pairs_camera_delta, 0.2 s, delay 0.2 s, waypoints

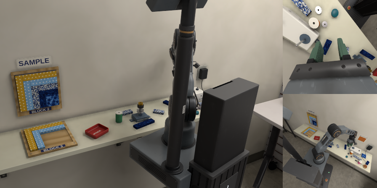R 247 -59 1703, 24 94 23, -16 27 -95, 41. Base. Camera 1697, 4 -90 -42

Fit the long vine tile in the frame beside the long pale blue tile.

position x=-1 y=+0 z=+0 rotation rx=+0.2 ry=+0.0 rz=-0.3 | base forward=+33 left=-3 turn_left=-9.7
